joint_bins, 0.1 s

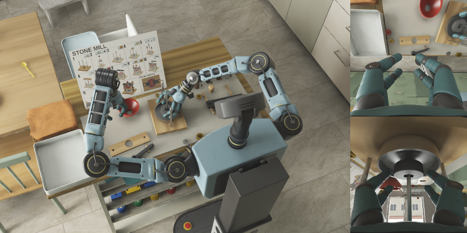R joints 107 10 -127 84 -22 28 27, 488 112 77, -1 68 -74, -100 -1 0, 73, tips 19 -44 131, 19 45 131, -19 43 131, -19 -43 131. L joints 125 73 -95 104 -72 115 -55, 401 361 301, 0 0 -100, 0 -100 0, 26, tips 18 22 131, 19 -21 131, -19 -22 131, -19 21 131. Torso joints 716. Base. Camera -529 487 1649, 51 -21 -83, -38 -92 1

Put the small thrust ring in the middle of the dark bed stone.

129 130 128 130 128 128 128 166 128 128 128 128 128 128 128 128 128 128 128 128 127 125 127 127 128 126 137 62 128 128 128 128 128 128 128 128 128 128 128 128 128 128 128 128
